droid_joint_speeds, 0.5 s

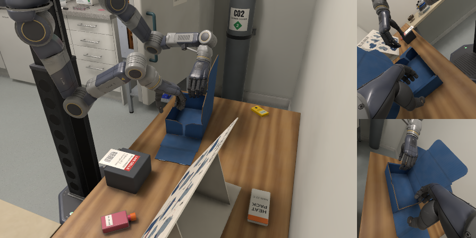R joints -39 18 27 106 18 -91 -35, 440 -16 942, 2 5 -100, 62 78 5, 52, tips 15 13 125, 21 80 126, 4 80 126, -12 81 122, -27 83 109. L joints 56 43 -62 79 74 -94 -79, 455 228 893, 0 0 -100, -1 100 0, 54, tips 15 -16 124, 21 -86 126, 4 -84 125, -13 -81 121, -28 -81 110. Torso joints 641. Base. Camera 841 -853 1507, -33 76 -56, 92 39 -1

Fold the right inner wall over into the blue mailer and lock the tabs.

[0.73, 0.36, 0.00, -0.48, 0.08, -0.65, -1.30, 0.46, 0.000, 0.000, 0.000, 0.000, 0.000, 0.000, 0.000, 0.000, 0.000, 0.000, 0.000, 0.000, 0.000, 0.000, 0.000, -0.21, -0.18, -0.12, 0.12, -0.22, 0.37, 0.42, 0.45, 0.001, 0.002, 0.001, 0.000, 0.008, -0.002, 0.000, 0.004, 0.000, 0.000, 0.000, 0.000, 0.000, 0.000, 0.000, 0.000, 0.000, 0.000, 0.000]
